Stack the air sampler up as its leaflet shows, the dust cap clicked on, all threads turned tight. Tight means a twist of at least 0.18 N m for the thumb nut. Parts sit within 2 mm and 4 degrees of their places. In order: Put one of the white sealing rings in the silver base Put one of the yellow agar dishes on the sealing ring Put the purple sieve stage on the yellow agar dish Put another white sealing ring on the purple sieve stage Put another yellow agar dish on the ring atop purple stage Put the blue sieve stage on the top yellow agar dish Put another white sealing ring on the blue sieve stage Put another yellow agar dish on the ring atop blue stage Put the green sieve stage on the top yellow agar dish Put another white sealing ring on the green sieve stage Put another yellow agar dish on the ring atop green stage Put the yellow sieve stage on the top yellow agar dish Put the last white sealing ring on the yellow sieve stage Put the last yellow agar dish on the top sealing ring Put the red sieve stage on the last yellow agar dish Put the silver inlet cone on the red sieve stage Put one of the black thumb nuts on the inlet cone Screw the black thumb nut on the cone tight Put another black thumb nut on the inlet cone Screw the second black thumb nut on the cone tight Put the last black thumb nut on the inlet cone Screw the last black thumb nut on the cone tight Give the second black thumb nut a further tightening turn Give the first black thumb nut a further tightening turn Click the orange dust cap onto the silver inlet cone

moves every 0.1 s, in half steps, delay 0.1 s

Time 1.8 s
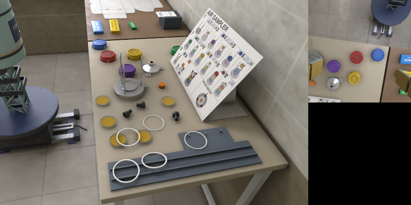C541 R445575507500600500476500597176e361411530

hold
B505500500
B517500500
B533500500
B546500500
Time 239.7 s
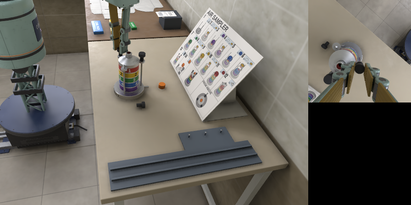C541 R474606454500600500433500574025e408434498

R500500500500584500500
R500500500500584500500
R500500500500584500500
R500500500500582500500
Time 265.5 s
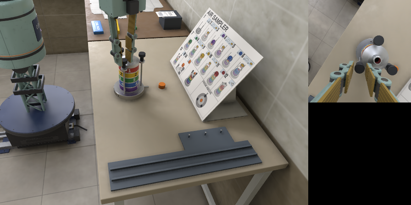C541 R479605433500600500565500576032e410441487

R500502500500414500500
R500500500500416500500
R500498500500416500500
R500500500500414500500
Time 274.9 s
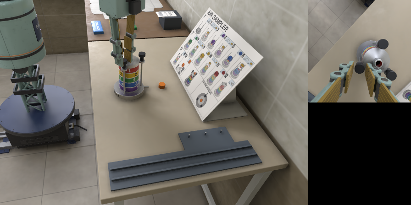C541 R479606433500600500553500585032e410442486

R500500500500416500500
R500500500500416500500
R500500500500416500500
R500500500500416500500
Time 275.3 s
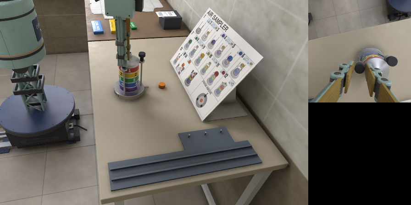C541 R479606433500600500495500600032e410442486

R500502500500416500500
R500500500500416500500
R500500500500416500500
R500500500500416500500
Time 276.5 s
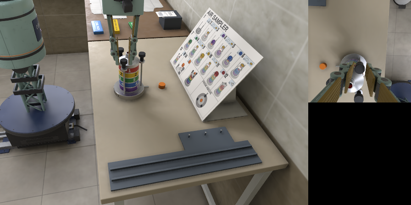C541 R479606433500600500404500471032e411442487

R500500500500424500489
R500500500500454500500
hold
hold
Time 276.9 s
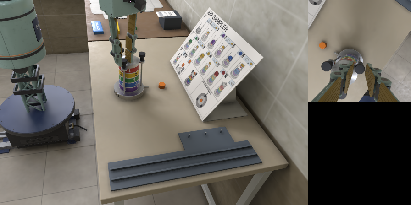C541 R479606433500600500425500434029e411442487

R500500500
hold
R500500500500508500496
R500500500500536500500
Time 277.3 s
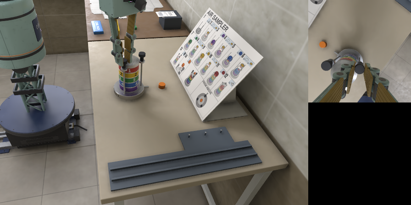C541 R479606433500600500424500435025e411442487

R500500500500566500500
R500500500500582500500
R500500500500584500500
R500500500500584500500
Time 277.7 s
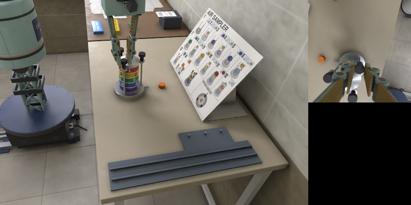C541 R479606433500600500402500482025e411442486

R500500500500584500500
R500500500500584500500
R500500500500584500500
R500500500500584500500
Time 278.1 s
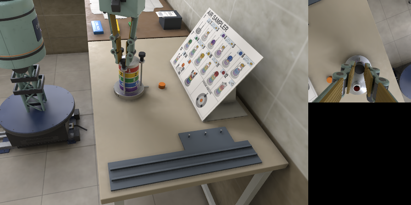C541 R479606433500600500409500541025e411442486

R500500500500584500500
R500500500500584500500
R500500500500584500500
R502500499500584500500
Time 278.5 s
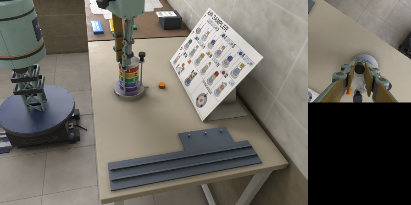C541 R479606433500600500449500586025e410442486

R502500499500584500500
R502500499500582500500
R502500499500582500500
R502500499500584500500
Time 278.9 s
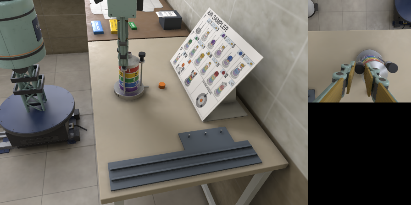C541 R479606433500600500506500600025e410442486

R502500499500584500500
R502500499498584499500
R502500499498584499500
R502500499500584500500
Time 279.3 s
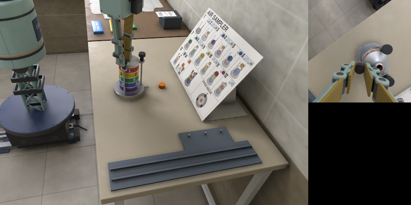C541 R479606433500600500556500583025e410442486

R501500498500584500500
R501500498500584500500
R500500500499584498500
R502500499500584500500
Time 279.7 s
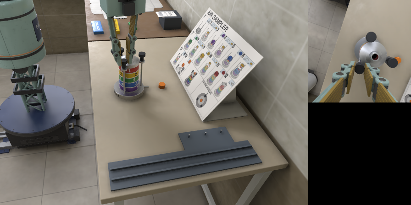C541 R479606433500600500596500530025e410442486

R502500499500584500500
R499500498500584500500
R499500498499584498500
R499500498500584500500
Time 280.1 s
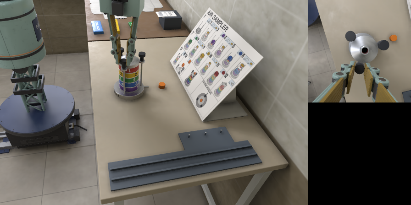C541 R479606433500600500597500477025e411442486

R500500500500584500500
R500500500500582500500
R500500500500582500500
R499500498500584500500
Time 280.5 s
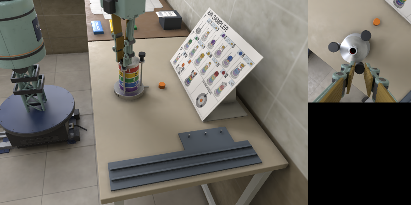C541 R479606433500600500562500421025e411442486

R499500498500584500500
R499500498500584500500
R500500500500584500500
R500500500500584500500
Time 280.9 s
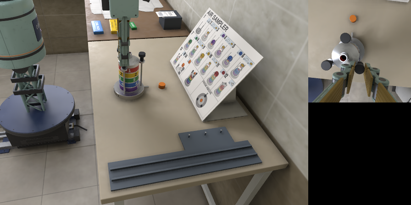C541 R479606433500600500506500400025e410442486

R500500500500584500500
R500500500500580500500
R500500500500554500500
hold
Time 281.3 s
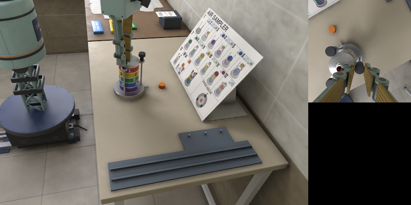C541 R479606433500600500457500410025e410442486

hold
hold
R500500500500500500510
R500500500500500500507
hold
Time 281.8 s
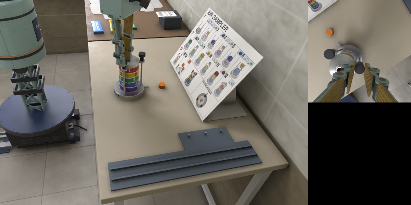C541 R479606433500600500454500411025e410442486

hold
hold
hold
R500500500500484500500
R500500500500454500500
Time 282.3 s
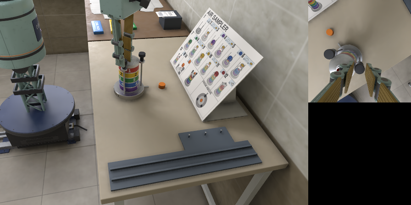C541 R479606433500600500454500411032e410442486

R500500500500428500500
R500500500500416500500
R500500500500416500500
R500500500500416500500
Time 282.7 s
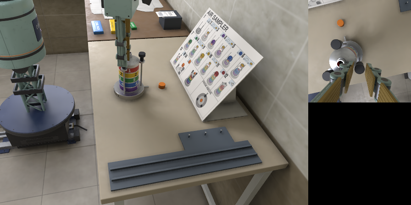C541 R479606433500600500496500400032e410442486

R500500500500416500500
R500500500500416500500
R500500500500416500500
R500500500500416500500
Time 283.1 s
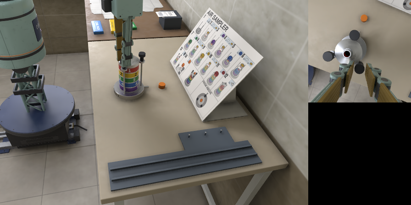C541 R479606433500600500560500420032e410442486

R500500500500416500500
R500500500500418500500
R500500500500418500500
R500500500500416500500
